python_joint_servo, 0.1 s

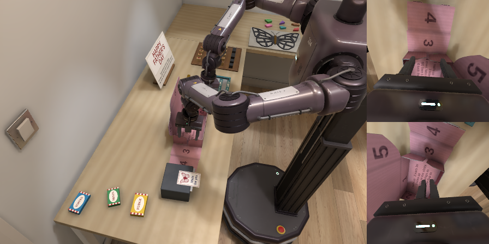R joints 90 32 -114 102 -55 -7 44, 466 -78 117, 12 17 -98, -91 -38 -17, 9. L joints 82 24 -110 83 -66 -5 60, 494 105 72, 2 0 -100, 100 1 2, 66. Torso joints 797. Base. Camera 393 814 939, 12 -67 -74, -98 -20 2
right.servo_j([1.572, 0.566, -1.987, 1.782, -0.957, -0.131, 0.772])
right.gripper.move(0.009)
left.servo_j([1.434, 0.414, -1.915, 1.447, -1.144, -0.095, 1.043])
left.gripper.move(0.066)
torso.move(0.797)
base.move(0.000, 0.000, 0.000)

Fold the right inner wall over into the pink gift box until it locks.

right.servo_j([1.624, 0.728, -2.067, 1.889, -0.823, -0.241, 0.414])
right.gripper.move(0.000)
left.servo_j([1.422, 0.406, -1.923, 1.426, -1.138, -0.090, 1.032])
